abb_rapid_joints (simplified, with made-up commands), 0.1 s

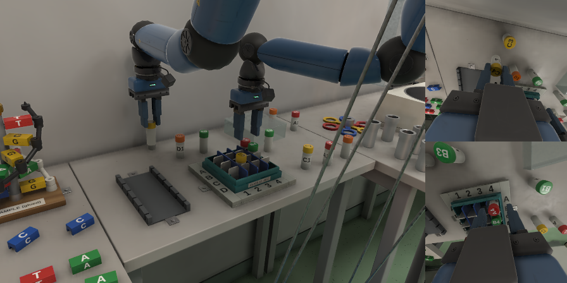R joints -29 6 89 0 -95 30, 425 -21 94, 0 0 -100, -1 -100 0, 46. L joints -3 25 65 0 -90 3, 587 188 112, 0 0 -100, 0 -100 0, 25. Torso joints 819. Base. Camera -217 525 452, 75 -51 -42, -55 -84 3
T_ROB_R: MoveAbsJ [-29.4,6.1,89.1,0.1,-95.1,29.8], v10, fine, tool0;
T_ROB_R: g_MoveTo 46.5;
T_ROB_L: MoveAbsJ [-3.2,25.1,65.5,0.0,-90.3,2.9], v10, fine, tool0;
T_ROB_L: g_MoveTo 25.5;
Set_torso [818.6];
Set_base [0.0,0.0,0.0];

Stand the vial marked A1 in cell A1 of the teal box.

T_ROB_R: MoveAbsJ [-22.0,5.1,91.8,0.1,-96.9,22.5], v300, fine, tool0;
T_ROB_R: g_MoveTo 75.3;
T_ROB_L: MoveAbsJ [-5.5,21.8,77.9,0.0,-99.6,5.2], v500, fine, tool0;
T_ROB_L: g_MoveTo 0.0;
Set_base [-0.2,0.0,0.0];
